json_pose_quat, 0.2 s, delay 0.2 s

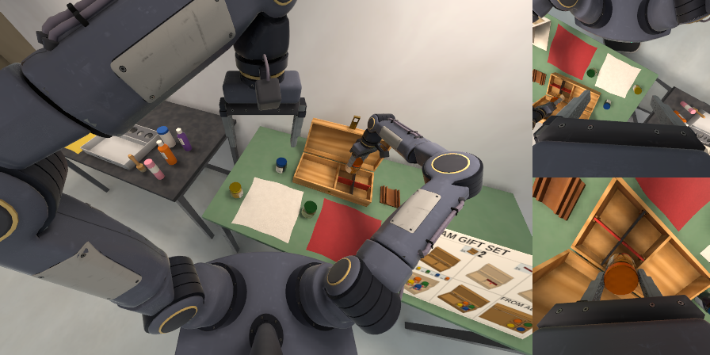R 583 -425 140, 0 0 -100, -38 93 0, 59. L 310 4 540, 0 0 -100, 0 100 0, 110. Base. Head 0 55. Camera 46 -2 788, 57 0 -82, 0 -100 0
{"right": {"position": [0.583, -0.425, 0.140], "rotation": [0.000, -0.193, 0.981, 0.000], "gripper": 0.059}, "left": {"position": [0.310, 0.004, 0.540], "rotation": [0.000, 0.000, -1.000, 0.000], "gripper": 0.110}, "base": [0.000, 0.000, 0.000], "head": [-0.002, 0.961]}

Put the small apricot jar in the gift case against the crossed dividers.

{"right": {"position": [0.591, -0.419, 0.124], "rotation": [0.002, -0.193, 0.981, 0.000], "gripper": 0.035}, "left": {"position": [0.309, 0.004, 0.540]}}
